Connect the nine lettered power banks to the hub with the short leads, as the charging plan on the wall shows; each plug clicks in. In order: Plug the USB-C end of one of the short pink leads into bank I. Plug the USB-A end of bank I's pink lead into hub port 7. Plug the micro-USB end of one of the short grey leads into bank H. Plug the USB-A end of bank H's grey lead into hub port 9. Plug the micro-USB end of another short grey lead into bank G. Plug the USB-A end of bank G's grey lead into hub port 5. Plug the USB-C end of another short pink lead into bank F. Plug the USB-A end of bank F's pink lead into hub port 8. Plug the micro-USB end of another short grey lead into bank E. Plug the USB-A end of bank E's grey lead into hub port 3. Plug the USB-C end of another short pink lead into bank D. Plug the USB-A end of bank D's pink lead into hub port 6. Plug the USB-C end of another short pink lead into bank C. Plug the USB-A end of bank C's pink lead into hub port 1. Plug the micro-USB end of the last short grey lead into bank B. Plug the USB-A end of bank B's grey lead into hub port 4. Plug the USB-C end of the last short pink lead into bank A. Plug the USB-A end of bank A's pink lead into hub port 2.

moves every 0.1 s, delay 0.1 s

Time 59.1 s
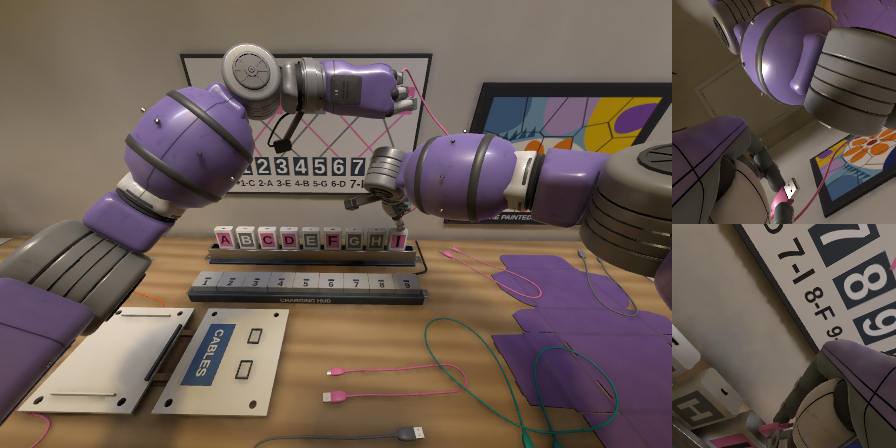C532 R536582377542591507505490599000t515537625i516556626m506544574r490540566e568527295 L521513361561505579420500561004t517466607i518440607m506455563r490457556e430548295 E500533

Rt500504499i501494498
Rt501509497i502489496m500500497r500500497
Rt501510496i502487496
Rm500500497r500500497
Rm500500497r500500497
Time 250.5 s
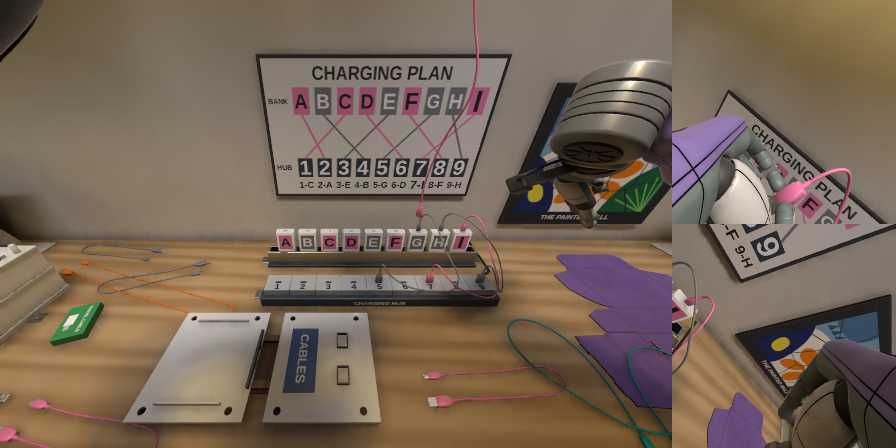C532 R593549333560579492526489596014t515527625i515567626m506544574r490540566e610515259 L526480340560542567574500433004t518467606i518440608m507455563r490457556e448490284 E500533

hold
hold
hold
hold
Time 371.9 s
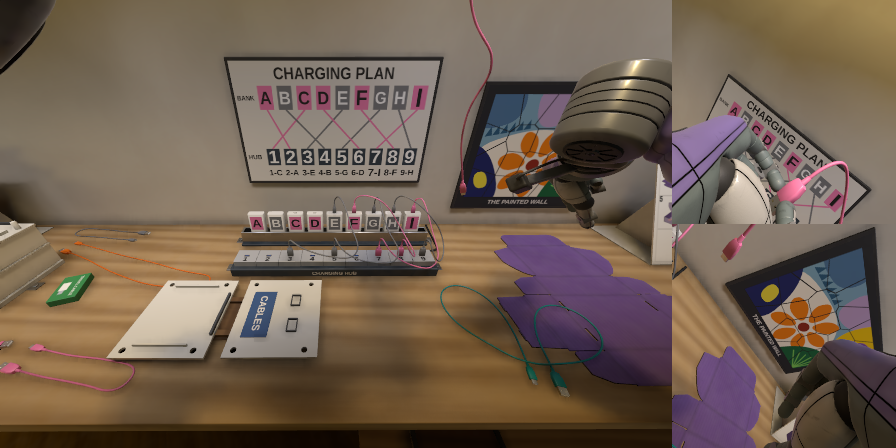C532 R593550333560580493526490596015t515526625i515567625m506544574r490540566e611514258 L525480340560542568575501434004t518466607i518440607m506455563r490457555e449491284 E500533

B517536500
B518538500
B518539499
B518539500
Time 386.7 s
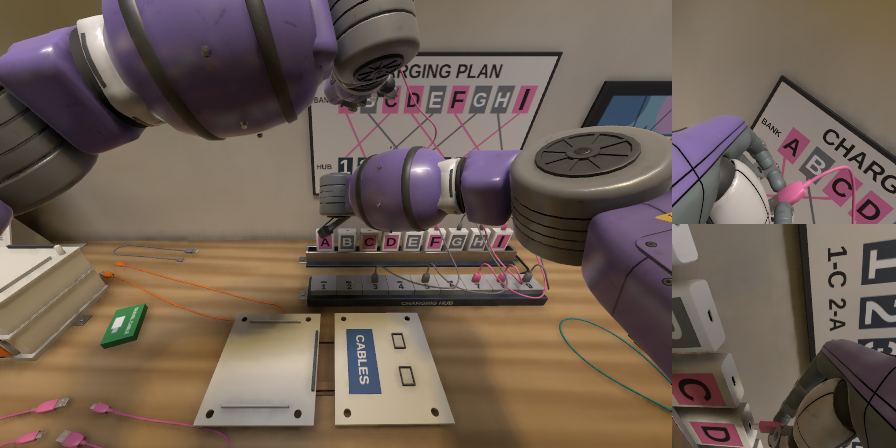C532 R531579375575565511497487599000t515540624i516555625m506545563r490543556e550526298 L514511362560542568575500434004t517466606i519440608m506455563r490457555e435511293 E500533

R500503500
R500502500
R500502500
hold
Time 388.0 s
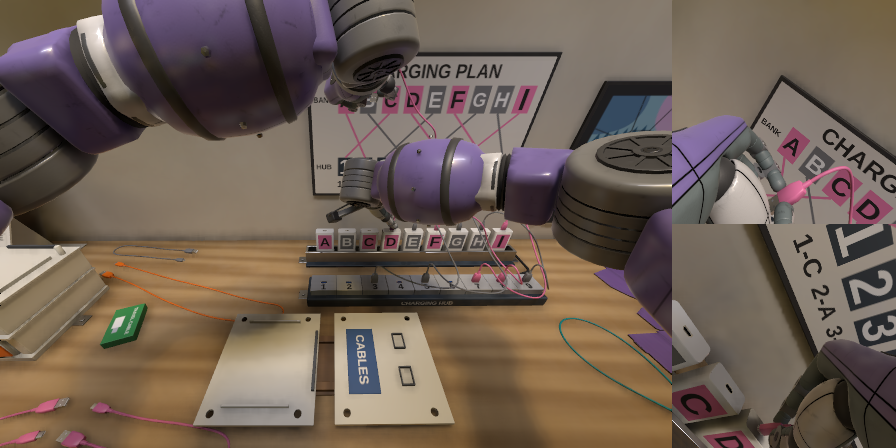C532 R531581375555583511501487599000t514540624i516555625m506545563r490543556e562526297 L514511362560542568575500434004t517466606i519440608m506455563r490457555e435511293 E500533

hold
R499500500
hold
Rt503514495i502486494 L500500500
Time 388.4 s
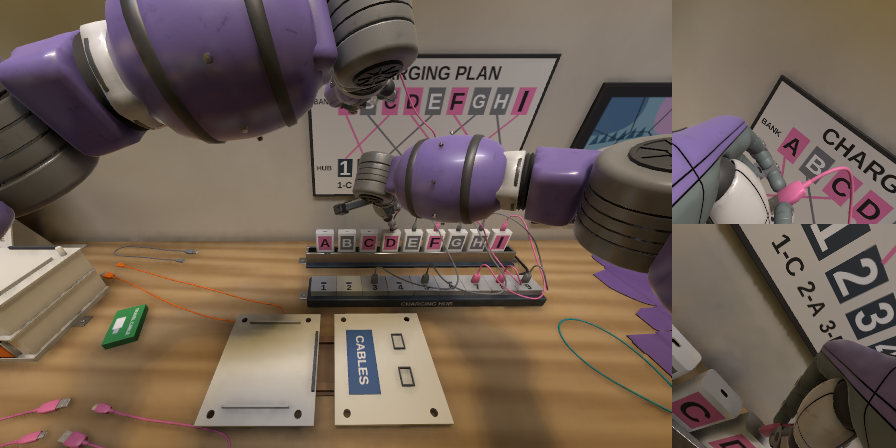C532 R531582375543590511502487599000t514540624i516555625m506545563r490543556e566526296 L514512362560542568575500434004t517466606i519440608m506455563r490457555e435512293 E500533

R500500500t504523490i504477489m500500501r500500501
R500501500502502500500t505529486i506471485
R500504499504505500500t505530486
R499506498506507500500t505529486m500500499r500501500
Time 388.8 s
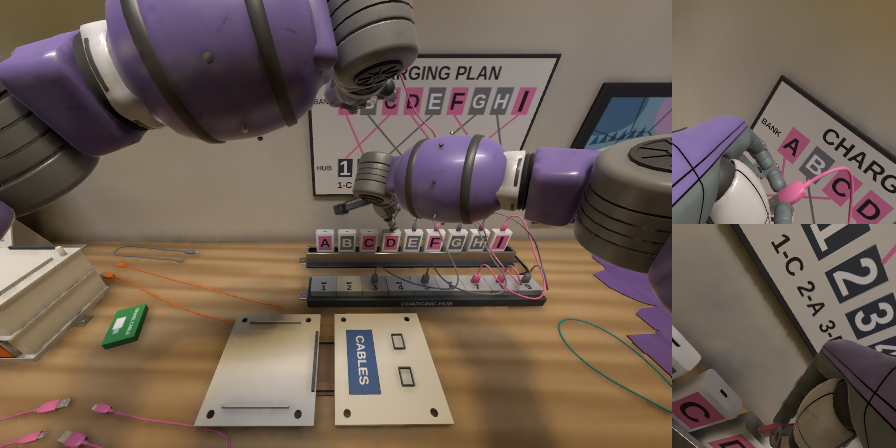C532 R531582375543590511503487599000t514540624i516555625m506545563r490543556e566526296 L514512362560542568575500434004t517466606i519440608m506455563r490457555e435512293 E500533

R499508498506509500500
R499510499506510499500
R499511499505510499500
R499512498504510499500
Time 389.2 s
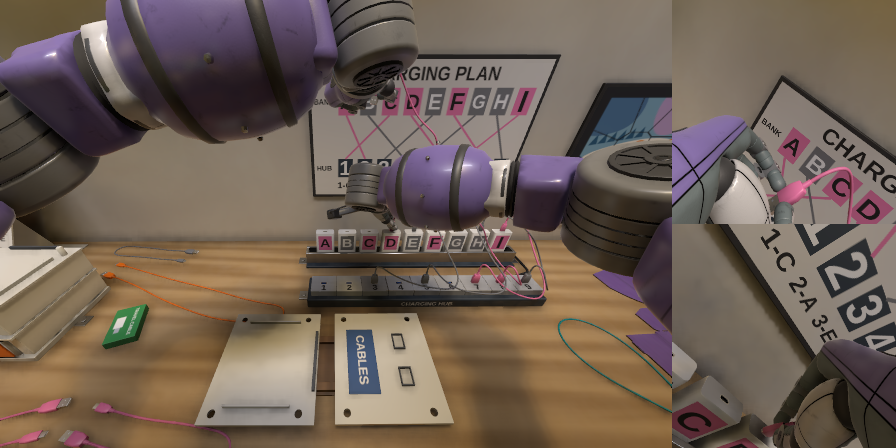C532 R531583375545588514515477596000t511542623i516555625m507545563r490544556e563528297 L514512362560542568575501434004t517466606i519440608m506455563r490457555e435512293 E500533

R500513498504510499500
R500514498503509499500
R501514498502508499500
R501514498502508499500 Lt503491496
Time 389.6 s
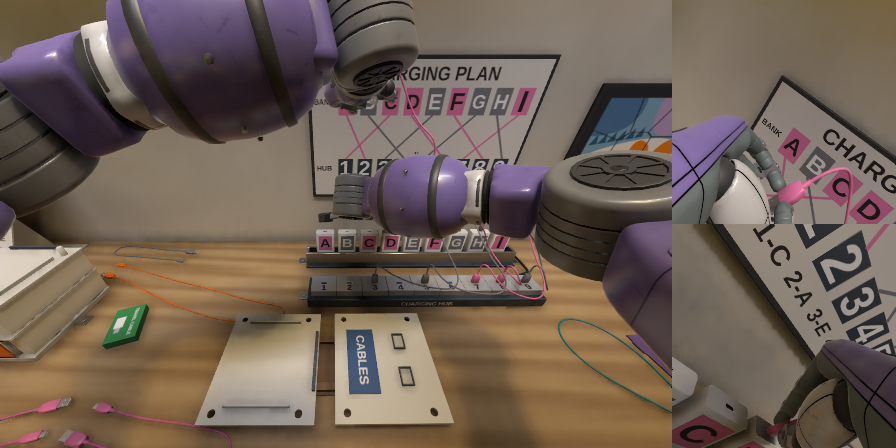C532 R530584375548587515527469591000t508545622i516556626m507545563r490544556e558531298 L514512362560542568575500434004t517466606i519440608m506455563r490457555e435512293 E500533

R502513498501506499500
R502512498
R503507499495492501500i506469483r500500499e512495498
R503502499492484502500
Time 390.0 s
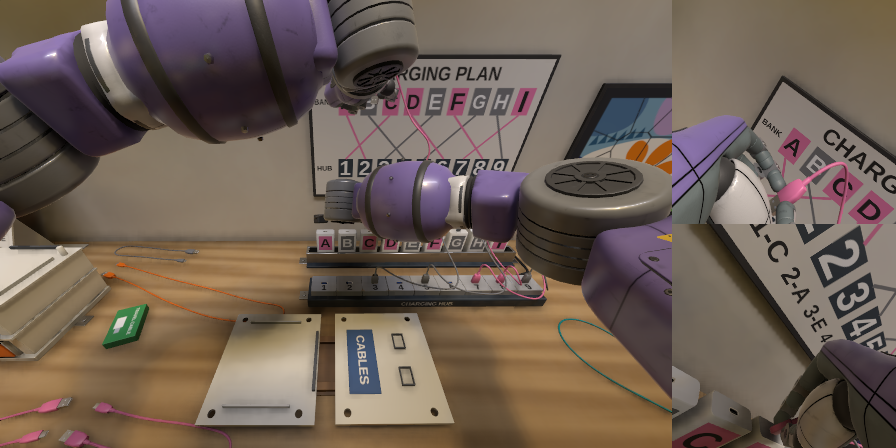C532 R530584375550585515534465588000t506547621i516557626m507545563r490544556e554532299 L514512362560542568575500434004t518467607i519441608m506455563r490457555e435512293 E500533

R503501500493486502500
hold
R502503500499498500500
hold
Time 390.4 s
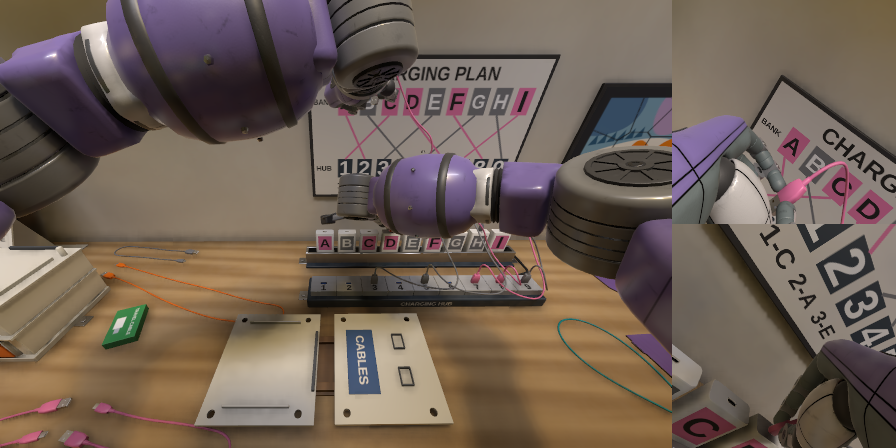C532 R530584375546587516520472594000t508545621i517557626m507545563r490544555e560529298 L514512362560542568575501434004t518467607i519441608m506455563r490457555e435512293 E500533

hold
hold
R501501500497497500500t510521490i505472486
R500499500496495501500t510517493i504476489
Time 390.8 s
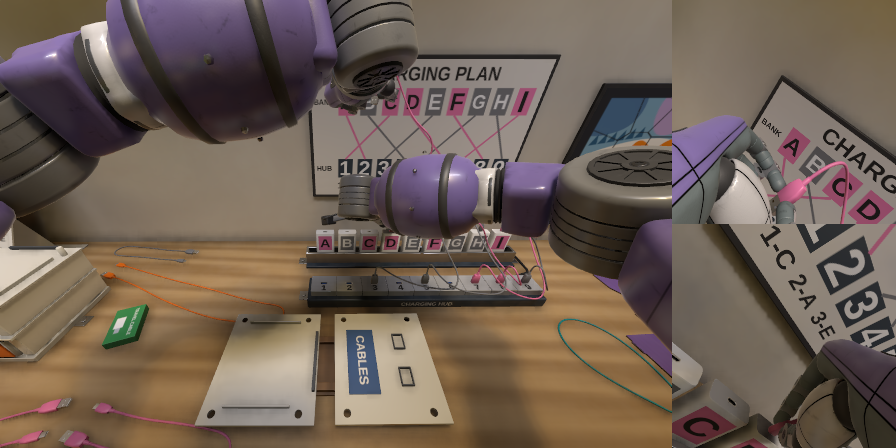C532 R530584375546587517519472594000t508545621i517557626m507545563r490544555e561529297 L514512362560542568575500434004t518467607i519441608m506455563r490457555e435512293 E500533

R500499500497496501500t509510496i503482492m500500502r500499502
Rt508498500i501494497m500499504r500497506
R500500500499499500500t507490502i499503499m500497508r500499507
Rt506488503i498504500m500499509r500498509
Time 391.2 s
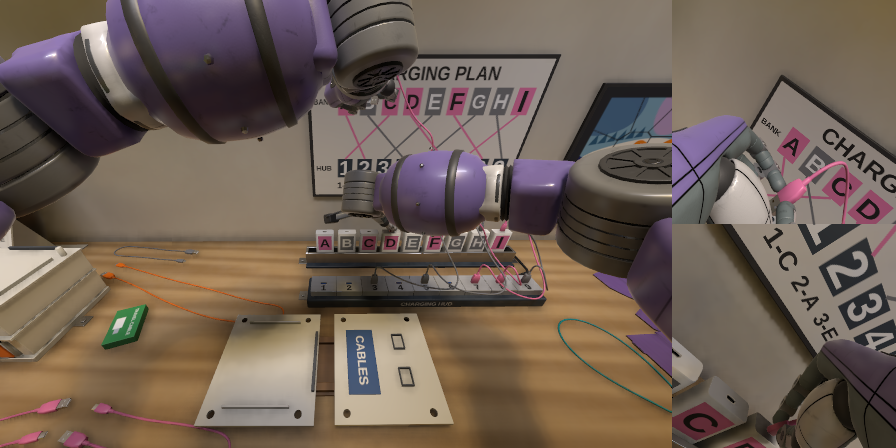C532 R530584374545588516515475596000t509543622i518557626m507545564r490542557e563528297 L514512362560542568575500434004t518467607i519441608m506455563r490457555e435512293 E500533

Rt504489502i498504500m500500506r500499508
Rt501494501i499504500m500501504r500499507
R499498500500500499500t500494500i499506500
R498496500499499497500t499496500
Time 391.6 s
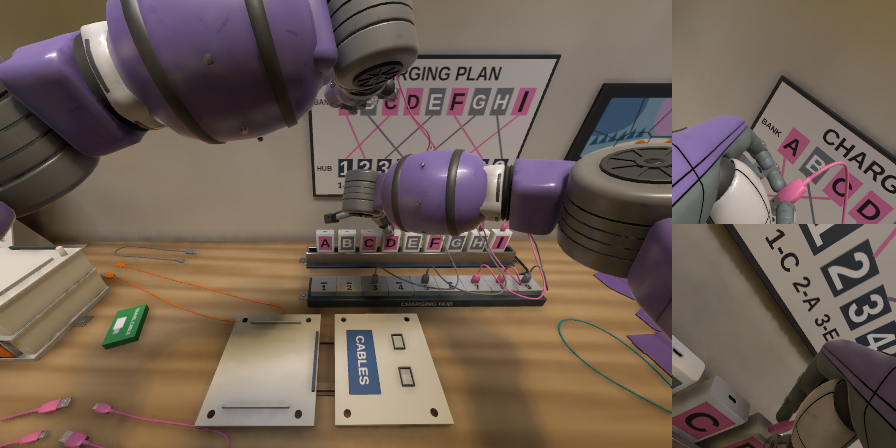C532 R530584374545588515515476596006t516532625i515561625m507543573r490540567e563528297 L514512362560542568575500434004t518467607i519441608m506455563r490457555e435512293 E500533

R495493500496498493500
R493491500494497487500i500501500r500500499
R492491501492496482500r500500497
R492492502491495480500 Lt500491496
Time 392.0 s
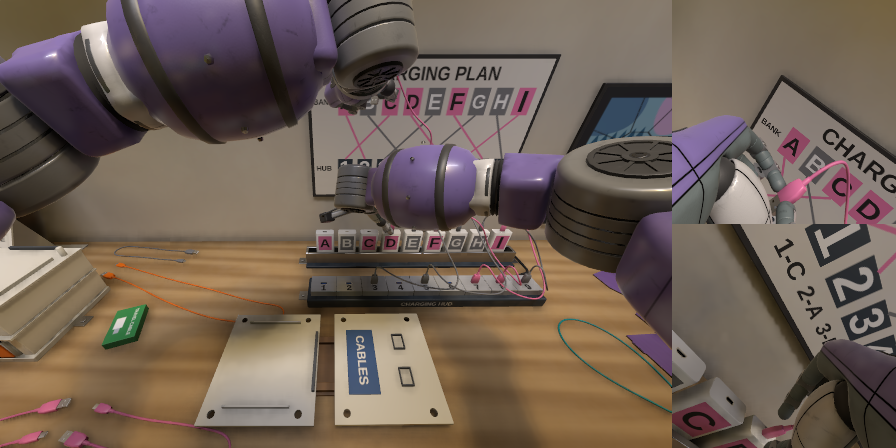C532 R529581374553584513510479597013t515527625i515566625m507544574r490540569e558527298 L514512362560542568575501434004t518467607i519441608m506455563r490457555e435512293 E500533

R494494502492496483500
R496496501494497488500
R498498500497498494500
hold
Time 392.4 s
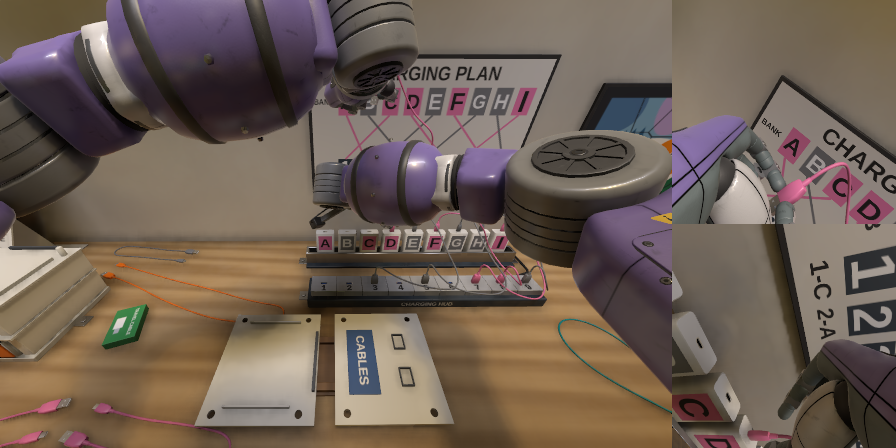C532 R527578375571570508500489599013t515527625i515566625m507544574r490540566e548527299 L514512362560542568575500434004t518467607i519441608m506455563r490457555e435512293 E500533

hold
hold
hold
R498495495e501492499
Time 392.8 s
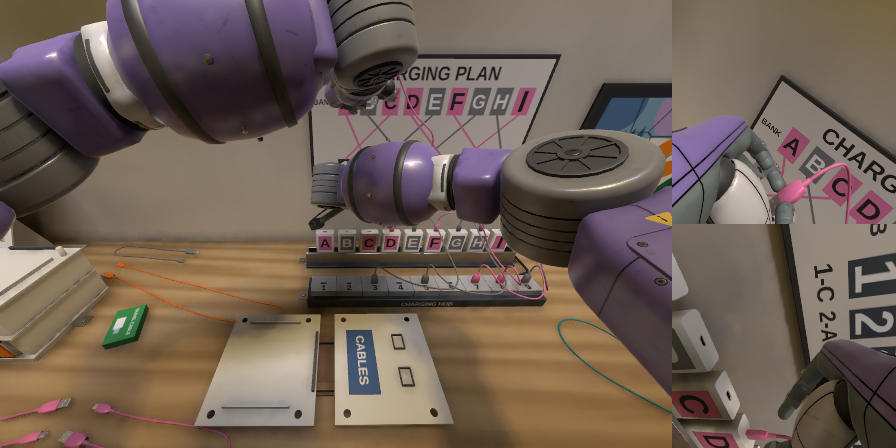C532 R527577375572569508499489599013t515527625i515566625m507544574r490540566e548527299 L514512362560542568575500434004t518467607i519441608m506455563r490457555e435512293 E500533

R496490488
R497482476 Lt501492497i502509495
R500478465500499500500 Lt501493497
R512476459500497500500 Li501508495
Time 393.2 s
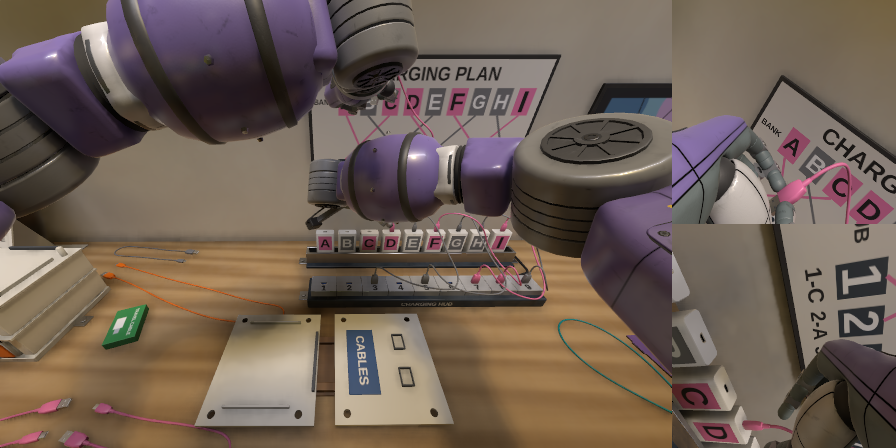C532 R526574370572569508499489599013t515527625i515566625m507544574r490540566e550522298 L514512362560542568575500434004t518467607i519441608m506455563r490457555e435512293 E500533

R525479458500494500500e549475484
R539484461499490500500e559477477
R548487461499487500500e569483468
R553488461499485500500e575489458
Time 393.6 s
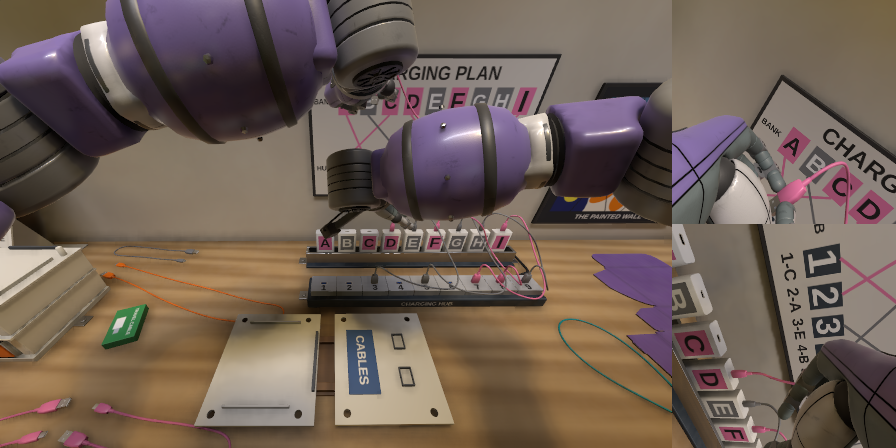C532 R532566356571569514492488599013t515527625i515566625m507544574r490540566e569512292 L514512362560542568575500434004t518467607i518441607m506455563r490457555e435512293 E500533

R553489462499485500500e574499450
R545488466498485503500e569513446
R534488471497484507500e563527444
R521488478495482512500e552529445
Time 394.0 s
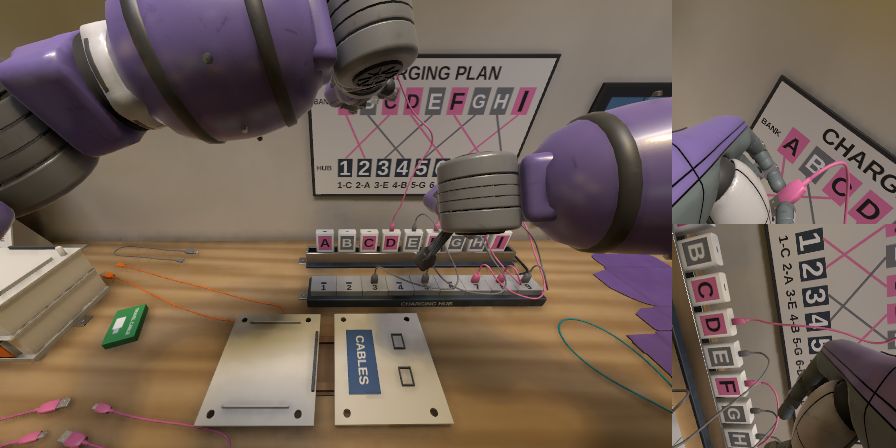C532 R553561341566569528471489595013t515527625i515566625m507544574r490540566e599512273 L514512362560542568575501434004t518467607i518441607m506455563r490457555e435512293 E500533

R510488485494480516500
R502487489493479519500
R500487490493479520500e520521462
R500487490493479520500
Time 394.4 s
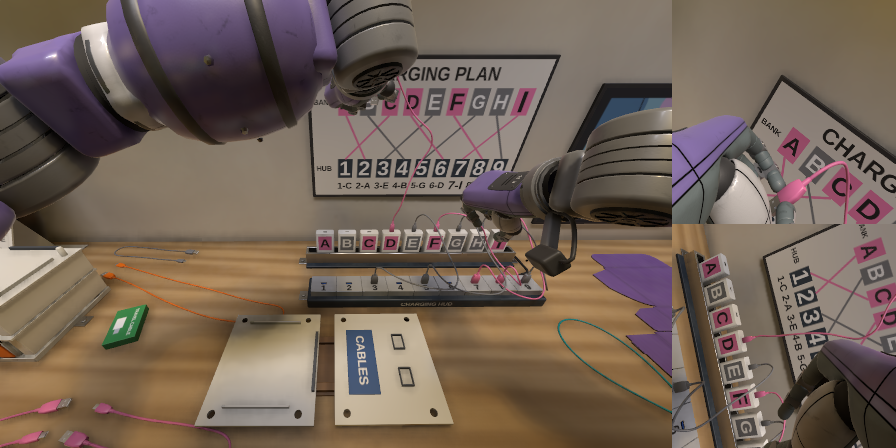C532 R559556332539584538446487583013t515527625i515566625m507544574r490540566e616522252 L514512362560542568575500434004t518467607i518441607m506455563r490457555e435512293 E500533

R501488491493479521500 L501501499
R500487492493479521500 L502507495498504499500
R500488492493479520500 L505516490496509498500
R499489492493479520500 L508528483493516497500e479517500
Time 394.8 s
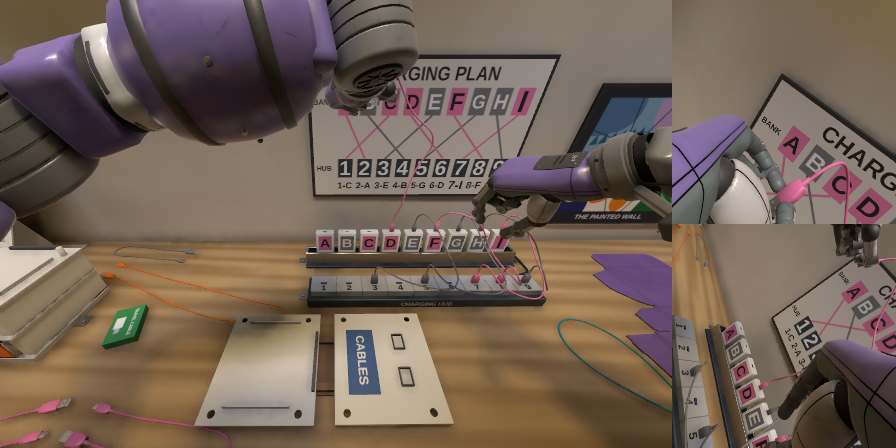C532 R557552328503594535429477566013t515527625i515566625m507544574r490540566e621528241 L514513361561543566574500432004t518467607i518441607m506455563r490457555e434512293 E500533

R499489493494480520500 L513538476491521496500e473523499
R500491495495484516500 L514542472490524495500e474528499
R499493497496488512500 L515544471490525495500e475531497
R496497499 L515545472490526495500e479531497
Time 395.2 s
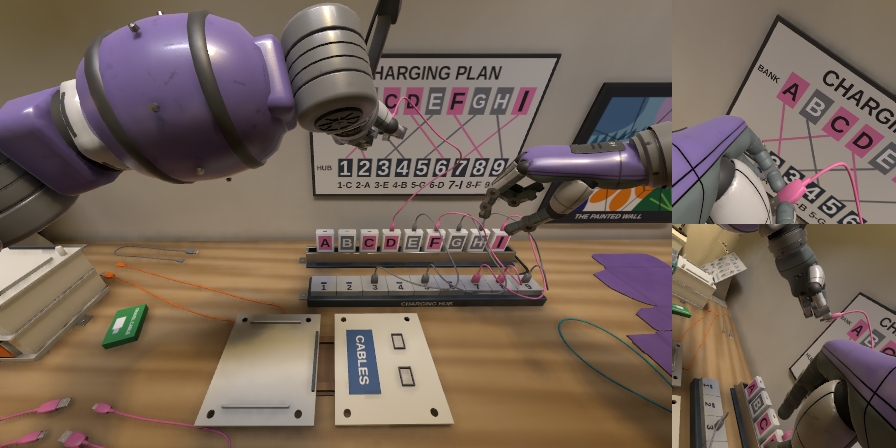C532 R556547324471593524421462548013t515527625i515566625m507544574r490540566e621530239 L520527352578545543553488416004t518467607i518441607m506455563r490457555e425521293 E500533

R493500500 L516547472489526495500e483532497
R488499500 L517544471489526495500e485528496
R484500500 L517545472489526495500
R481500500 L517545473489525495500
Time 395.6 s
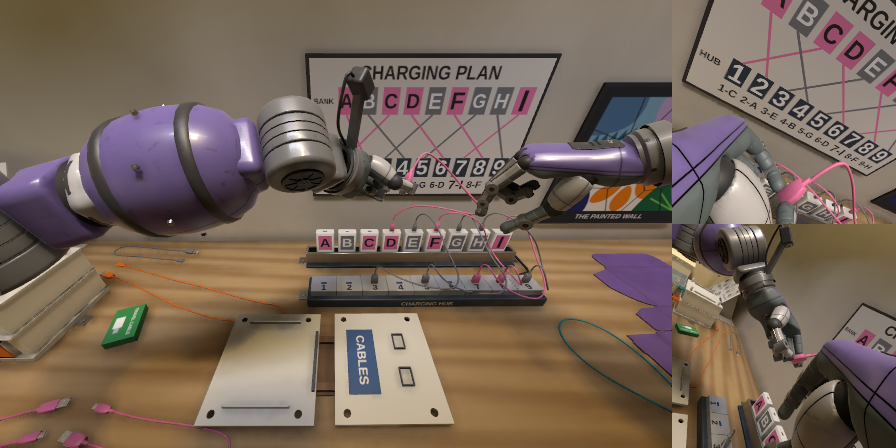C532 R554546324465591521420459545013t515527625i515566625m507544574r490540566e621530241 L526543340589543511524474407004t518467607i518441607m506455563r490457555e418533292 E500533

R481501500 L516544474490524496500
R480501499 L514535478492520496500
R482500500500500501500 L510524485495514497500
R486500500 L505512493497507498500e502506500
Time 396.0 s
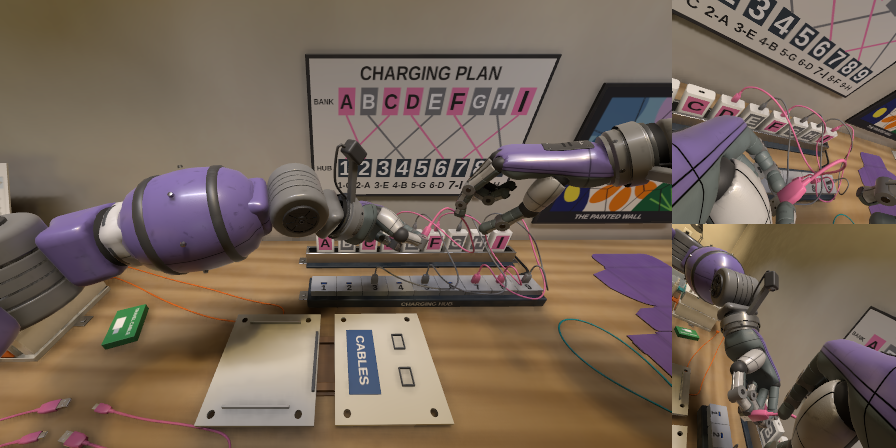C532 R545546324465591520420460545013t515527625i515566625m507544574r490540566e620529244 L533562327589536471487459410004t518467607i518441607m506455563r490457555e417544291 E500533

R490500500
hold
R498500500
L500500500
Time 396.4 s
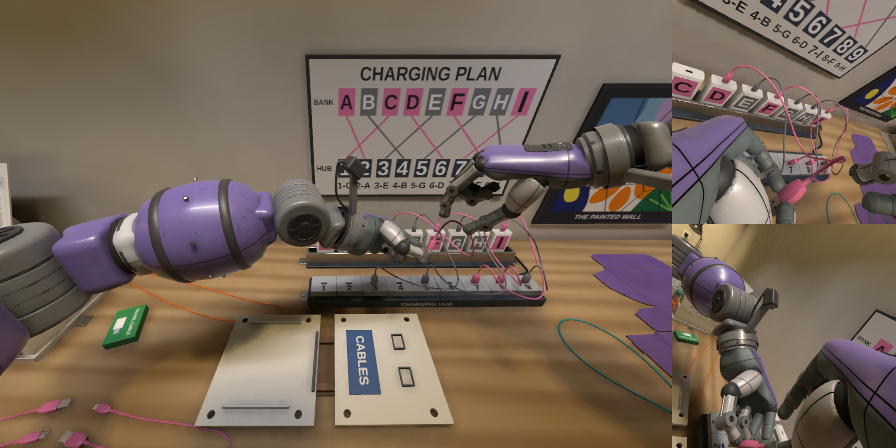C532 R541547323464591520421459545013t515527625i515566625m507544574r490540566e619529246 L534565325588533465481457412004t518467607i518441607m506455563r490457555e418546292 E500533

hold
hold
hold
L500501500
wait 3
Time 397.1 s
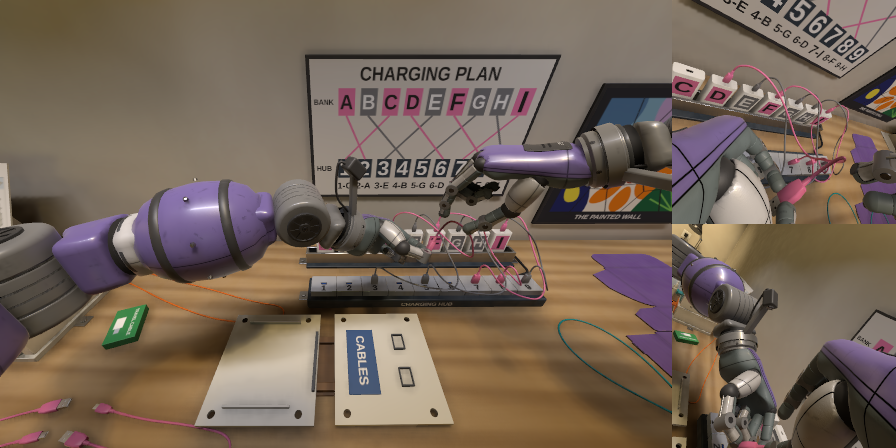C532 R540546324464591520421459545013t515527625i515566625m507544574r490540566e619529246 L534565325588533465481457412004t518467607i518441607m506455563r490457555e418546291 E500533

R498505502499499500500t500501500i500499500
R496512504498498499500
R492519506497497499500 Lt499493497
R491523507497497499500e495499512
R491523506
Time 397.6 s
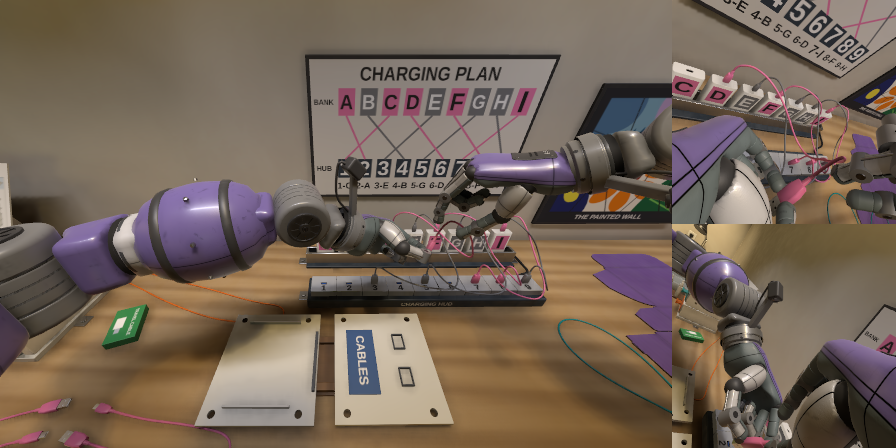C532 R539551325465592517419461544012t515528625i515565625m507544574r490540566e618529249 L534565325588533465481457412004t518467607i518441607m506455563r490457555e418546291 E500533

R492519504
R494515502 L500500499
R496510502
hold
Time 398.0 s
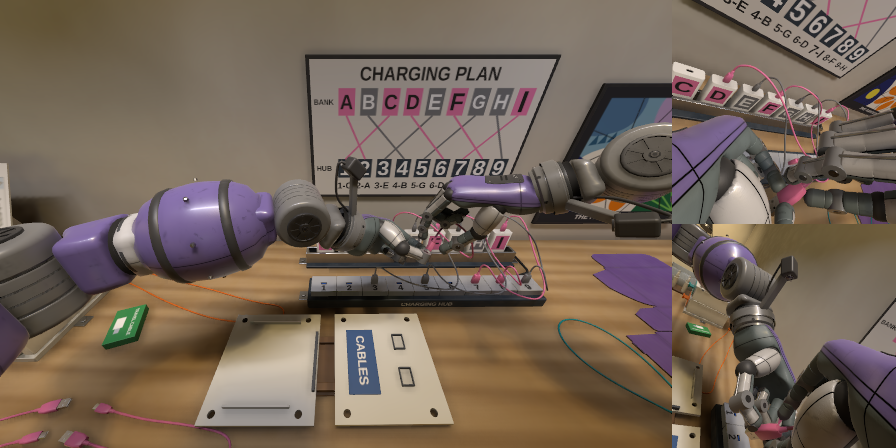C532 R536558327465592515418462543012t515528625i515565625m507544574r490540566e617529252 L534565325588533465481457412004t517467607i518441607m506455563r490457555e418546291 E500533

hold
hold
Rm499500501
hold
R499501499501500499500t500501500i500499500
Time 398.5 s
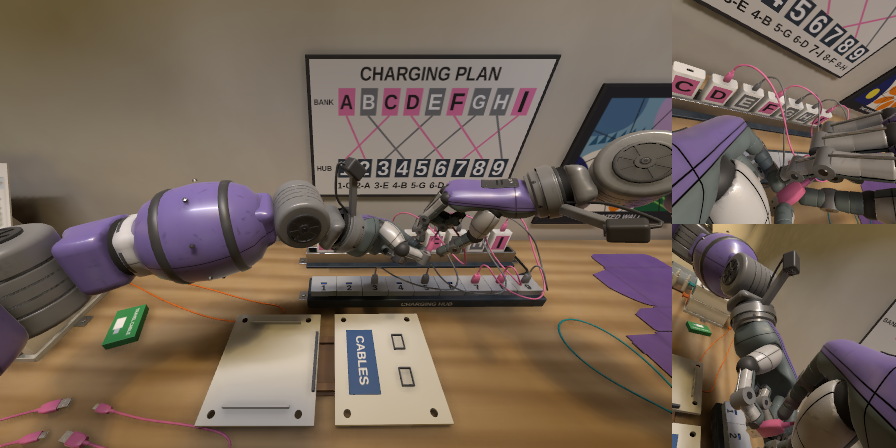C532 R535560327465592515418462543011t515528625i515565625m506543574r490540566e617530252 L534566324588533465481457412004t517467607i518441607m506455563r490457555e418546291 E500533

R498501498503501496500
R497501497503502495500t500505500i500496500
R498500498502501496500t500505500i500495500
Rt500505500i501495500
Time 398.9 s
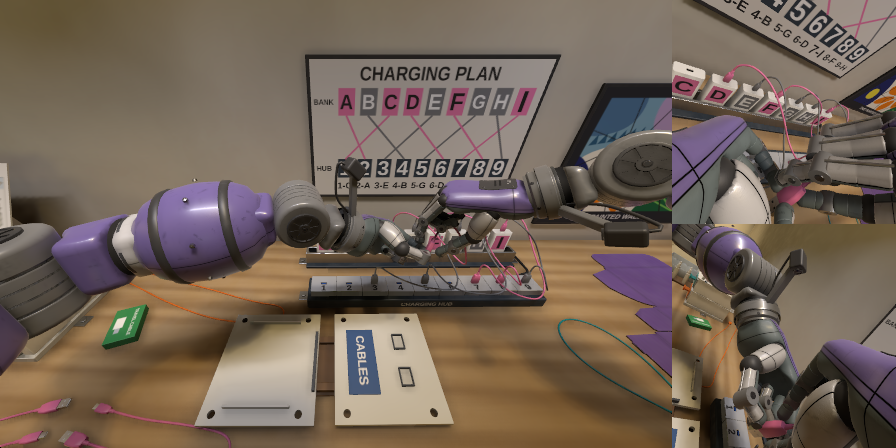C532 R535560327468593518417463543010t515529625i515564625m506543574r490540566e617529252 L534565324588533465481457412004t517467607i518441607m506455563r490457555e418546291 E500533

Rt500505500i501495500
Rt500505500i501495500
R499500500t500505500i500495500
Rt500505500i500495500
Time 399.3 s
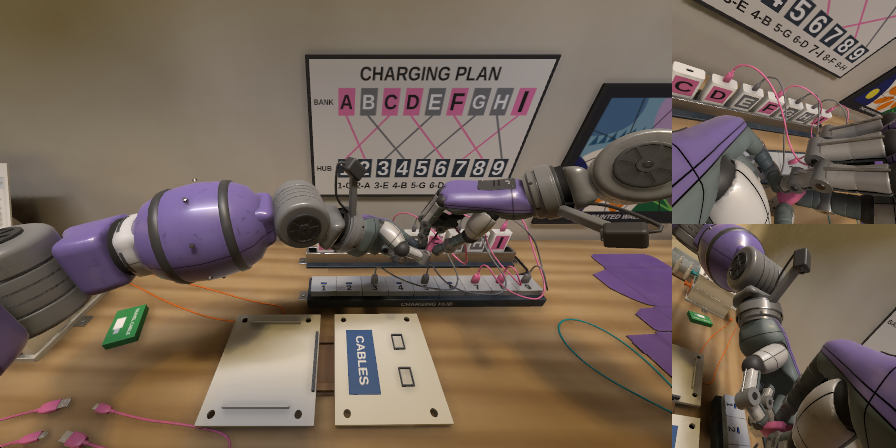C532 R535560326470594519417465543000t515536625i516558626m506543575r490540566e617529252 L534565324588533465481457412004t516467607i518441607m506455563r490457555e418546291 E500533

Rt500504499i500496499m500500499
Rt500510497i501491497m501500498r500500498
Rt501514495i502486495m501500497r500500497 L501500500
Rm500500497 Lt501495498i501505497
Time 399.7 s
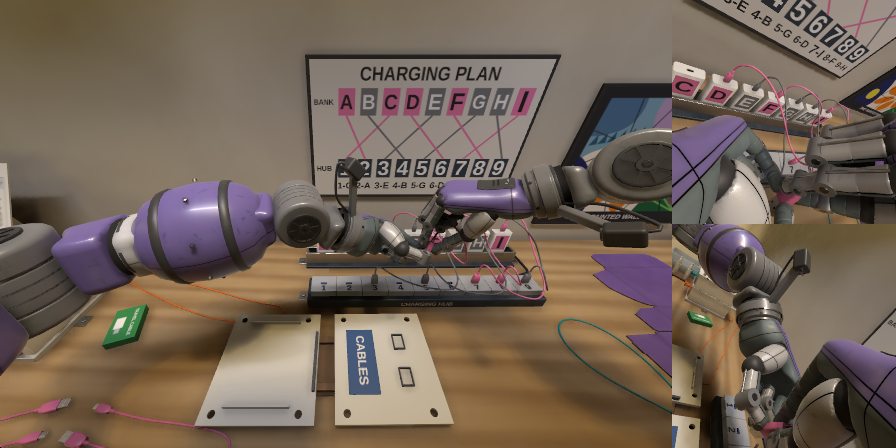C532 R534560326470594519417465543000t515537625i516555626m506543574r490540566e617529252 L534565324588533465481457412004t516467607i518441607m506455563r490457555e418546291 E500533

Rm500500497r500500497 Lt500499500i500501500
Rm500500497r500500497 Lt500501500i500499500
Rm500500497 Lt500502500i500498500
R500500500i502488496m500500497r500500497 Lt500503501i500498500
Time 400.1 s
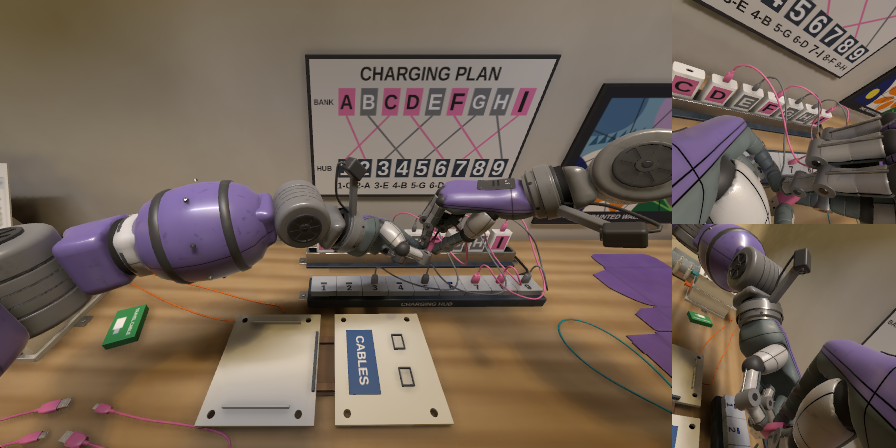C532 R534560326470594519417465543000t515537625i516555626m506544571r490540562e617529252 L535565325588533465481457412005t516467607i518440608m506455563r490457555e418546291 E500533

Lt500503501i500497500
Rm500500497r500501497 Lt500506501i499494500m500501503r500501503
Li499494500m500502507r500503506
Lt500503499m500502507r500503507
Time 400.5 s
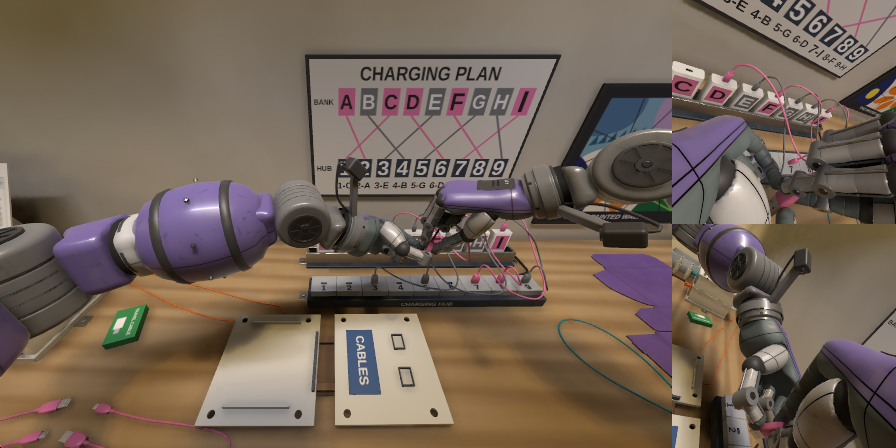C532 R534560326470594519417465543000t515537625i516555626m506544567r490541559e617529252 L535565324588533465481457412011t516471608i518436607m506455563r490457556e418546291 E500533

Rm500500497r500501498 Lt501500499m500501507r500502506
L498500500m500500505r500500505
L494502500
Rm500501499r500501499 L488503501m500499502
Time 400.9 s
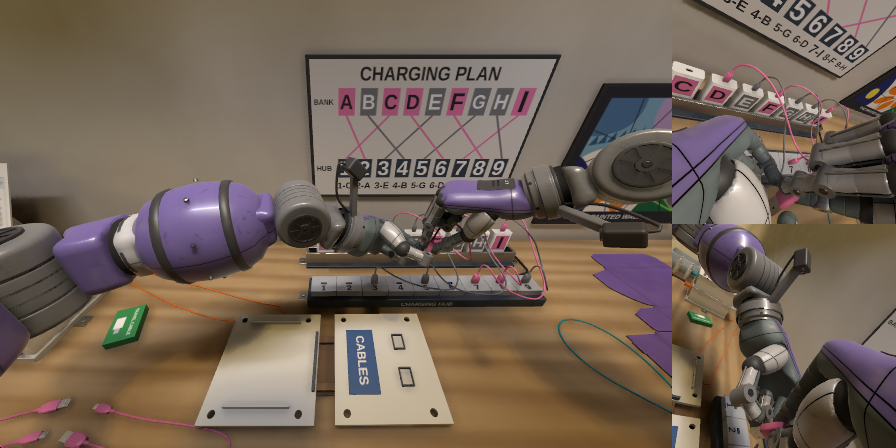C532 R534560326470594519417465543000t515537625i516555626m506544564r490542556e617529252 L534566324588533465481457412015t517474607i517432608m506457572r490460564e418546291 E500533

L479503503r500500501
R502499500 L470499507501501501500
R508496500 L463493509502502502500
R515494501500502499500 L459488509504504504500
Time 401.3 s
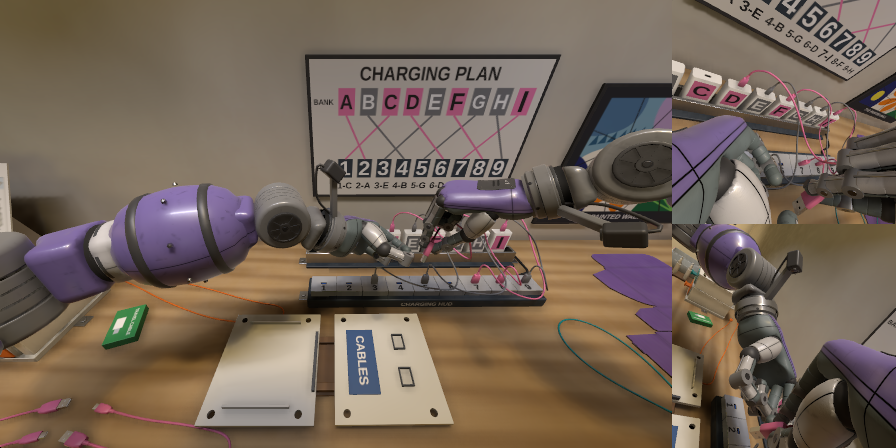C532 R535560326470594519417465543000t515537625i516555626m506545563r490543555e617529252 L526566326587534465481457412015t517474607i517432608m506456574r490460566e412547288 E500533

R521493503501506497500 L457487503509508508500
R521495506501512494500 L456487497514511512500e476483485
R517500509501519489500 L454487494517514515500
R512505511501523486500e498486501 L455488492517514516500
